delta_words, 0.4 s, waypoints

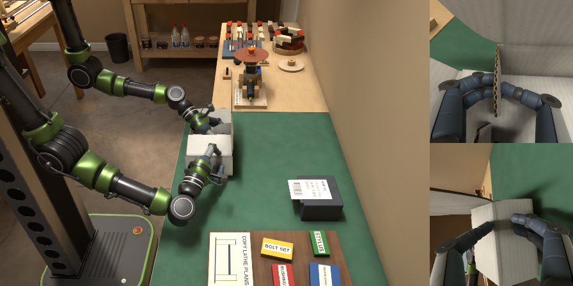R -8 715 784, 44 35 83, -2 92 -38, 31, tips 0 -22 138, 12 24 140, -12 27 138. L 19 796 1008, 82 58 -1, -1 0 -100, 0, tips 0 5 125, 12 -11 130, -12 -9 130. Base. Camera 813, -2 64 77, 100 3 0

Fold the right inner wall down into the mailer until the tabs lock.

R right 1 down 21 away 18 tipnear 29 cw 2 tipright 1 close 9t500503489i500495490m500492491 L left 2 down 5 near 3 tipaway 0 open 1t500491494i500517488m500508498 B500500500
